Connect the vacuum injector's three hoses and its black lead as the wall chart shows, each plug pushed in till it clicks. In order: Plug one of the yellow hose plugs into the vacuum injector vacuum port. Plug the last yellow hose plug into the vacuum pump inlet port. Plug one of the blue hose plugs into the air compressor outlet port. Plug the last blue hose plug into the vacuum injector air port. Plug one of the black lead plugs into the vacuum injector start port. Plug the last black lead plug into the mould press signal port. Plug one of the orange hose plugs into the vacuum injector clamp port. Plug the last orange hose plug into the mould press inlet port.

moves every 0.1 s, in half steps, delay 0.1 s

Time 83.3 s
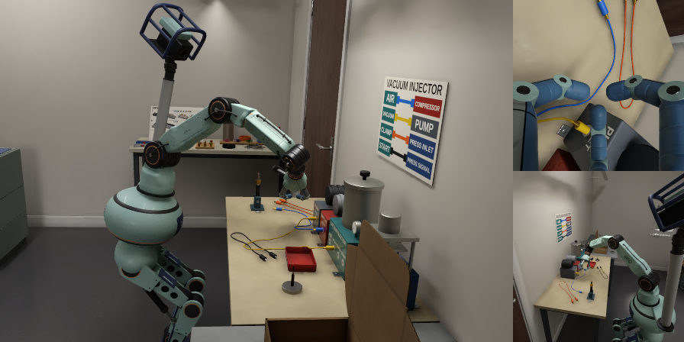C514 R543624647502576564588468535020t500481633i515509633m484509632e474543650

R497498538498464500500
R499500540498462500500
R499500540498462500500
R499502540498462500500
R499504540500462500500
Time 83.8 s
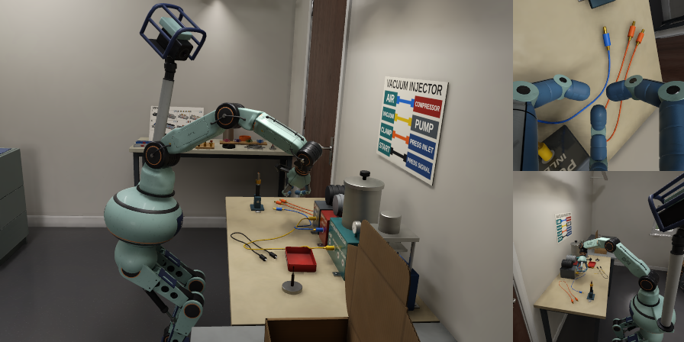C514 R542623657480578560569468565020t500481633i515509633m484509632e480548656

R501504540500462500500
R501508540498462498500
R503510540498462498500
R501510540500462500500
R503514538500464500500
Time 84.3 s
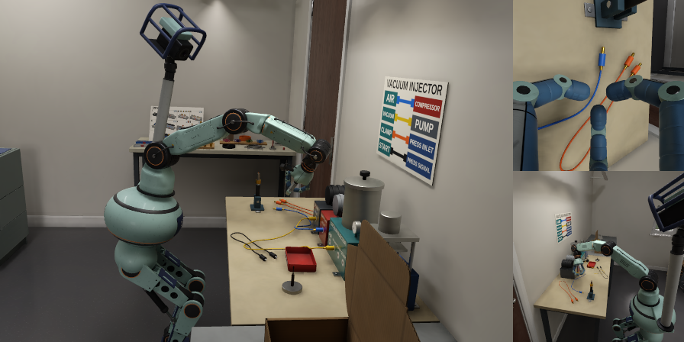C514 R541625668460578548541469585020t500481633i515509633m484509632e486555663

R505516538498464500500
R505520536498462498500
R507522534500462498500
R507524534500462498500
R507528532498462498500
